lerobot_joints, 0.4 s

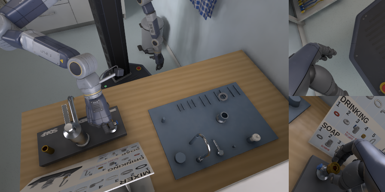R joints 67 75 -98 94 45 -59 56, 543 -344 911, 0 0 -100, 96 -29 0, 23, tips 15 28 124, 23 67 125, 6 66 125, -10 42 59, -22 41 54. L joints -11 -20 14 39 22 -13 -23, 82 239 436, -49 0 -87, -87 0 49, 96, tips 15 12 123, 21 -106 124, 4 -106 125, -13 -107 122, -28 -104 102. Torso joints 601. Base. Camera 812 -362 1505, -41 28 -86, 57 82 0
{"right_j1.pos": 66.8, "right_j2.pos": 75.4, "right_j3.pos": -97.8, "right_j4.pos": 93.6, "right_j5.pos": 45.0, "right_j6.pos": -59.1, "right_j7.pos": 55.5, "right_grip.pos": 24, "right_thumb_x.pos": 14.6, "right_thumb_y.pos": 28.2, "right_thumb_z.pos": 124.1, "right_index_x.pos": 23.2, "right_index_y.pos": 66.7, "right_index_z.pos": 124.8, "right_middle_x.pos": 6.1, "right_middle_y.pos": 65.8, "right_middle_z.pos": 124.8, "right_ring_x.pos": -10.2, "right_ring_y.pos": 42.0, "right_ring_z.pos": 59.0, "right_little_x.pos": -21.8, "right_little_y.pos": 40.8, "right_little_z.pos": 53.6, "left_j1.pos": -10.8, "left_j2.pos": -19.7, "left_j3.pos": 13.8, "left_j4.pos": 39.4, "left_j5.pos": 21.7, "left_j6.pos": -13.2, "left_j7.pos": -22.9, "left_grip.pos": 100, "left_thumb_x.pos": 15.0, "left_thumb_y.pos": 12.0, "left_thumb_z.pos": 123.1, "left_index_x.pos": 21.1, "left_index_y.pos": -105.7, "left_index_z.pos": 124.2, "left_middle_x.pos": 4.0, "left_middle_y.pos": -106.2, "left_middle_z.pos": 125.3, "left_ring_x.pos": -12.6, "left_ring_y.pos": -106.9, "left_ring_z.pos": 121.5, "left_little_x.pos": -28.2, "left_little_y.pos": -104.4, "left_little_z.pos": 102.2, "t1.pos": 600.7, "forward.pos": 0.0, "left.pos": 0.0, "turn_left.pos": 0.0}

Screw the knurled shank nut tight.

{"right_j1.pos": 49.9, "right_j2.pos": 71.1, "right_j3.pos": -90.9, "right_j4.pos": 85.3, "right_j5.pos": 34.6, "right_j6.pos": -93.8, "right_j7.pos": 99.4, "right_grip.pos": 8, "right_thumb_x.pos": 17.1, "right_thumb_y.pos": 40.8, "right_thumb_z.pos": 121.1, "right_index_x.pos": 23.2, "right_index_y.pos": 61.7, "right_index_z.pos": 123.8, "right_middle_x.pos": 6.1, "right_middle_y.pos": 60.8, "right_middle_z.pos": 122.8, "right_ring_x.pos": -10.2, "right_ring_y.pos": 42.9, "right_ring_z.pos": 56.8, "right_little_x.pos": -21.6, "right_little_y.pos": 41.8, "right_little_z.pos": 51.4, "left_j1.pos": -10.7, "left_j2.pos": -19.7, "left_j3.pos": 13.8, "left_j4.pos": 39.4, "left_j5.pos": 21.7, "left_j6.pos": -13.3, "left_j7.pos": -22.8, "left_grip.pos": 100, "left_thumb_x.pos": 15.0, "left_thumb_y.pos": 12.0, "left_thumb_z.pos": 123.1, "left_index_x.pos": 21.1, "left_index_y.pos": -105.7, "left_index_z.pos": 124.2, "left_middle_x.pos": 4.0, "left_middle_y.pos": -106.2, "left_middle_z.pos": 125.3, "left_ring_x.pos": -12.6, "left_ring_y.pos": -106.9, "left_ring_z.pos": 121.5, "left_little_x.pos": -28.2, "left_little_y.pos": -104.4, "left_little_z.pos": 102.2, "t1.pos": 600.8, "forward.pos": 0.0, "left.pos": 0.1, "turn_left.pos": 0.0}
